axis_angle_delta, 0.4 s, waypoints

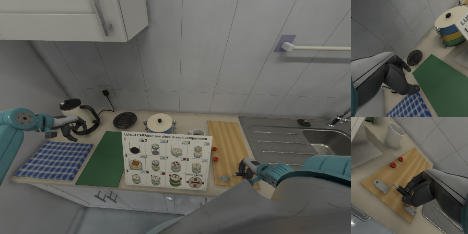R 165 -441 91, -8 5 -100, 87 -47 -10, 12, tips 15 33 125, 23 61 126, 6 60 126. L 609 208 262, 0 0 -100, -82 57 0, 30, tips 15 -16 124, 15 -78 125, 6 -44 74. Base. Head -26 45. Camera 98 -36 722, 64 -31 -70, -44 -90 0

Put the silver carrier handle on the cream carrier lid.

right position: 5.4 -2.7 5.9; rotation: -0.08 0.00 1.00 0.5; gripper: 0.0; thumb: 0.0 0.4 -0.1; index: 0.0 -0.1 0.0; middle: 0.0 -0.2 -0.1
left position: 0.0 0.0 0.0; gripper: 3.0; thumb: 0.0 0.0 0.0; index: 0.0 0.0 0.0; middle: 0.0 0.0 0.0
base: 0.0 0.0 0.0
head: 0.1 0.0
